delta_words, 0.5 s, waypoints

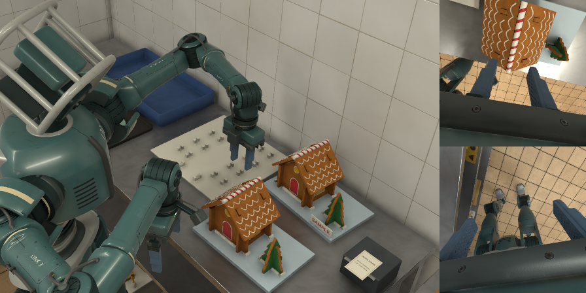R -97 891 796, 0 100 0, -26 0 -97, 110. L 79 909 1123, -2 100 0, 68 1 -73, 44. Base. Camera 2061, 1 61 79, 100 -2 0

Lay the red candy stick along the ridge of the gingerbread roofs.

done
